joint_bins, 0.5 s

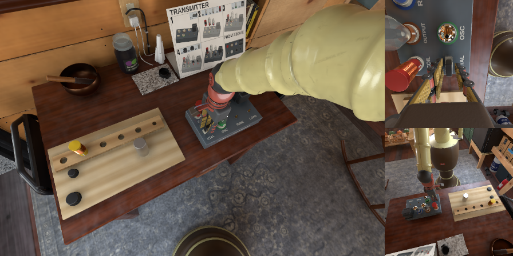R joints 0 34 32 76 0 38 73, 668 4 89, -1 0 -100, -96 -30 1, 27. Torso joints 255. Camera 382 183 707, 42 -17 -89, -19 -98 10

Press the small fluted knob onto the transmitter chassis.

128 113 123 134 128 142 128 52 128
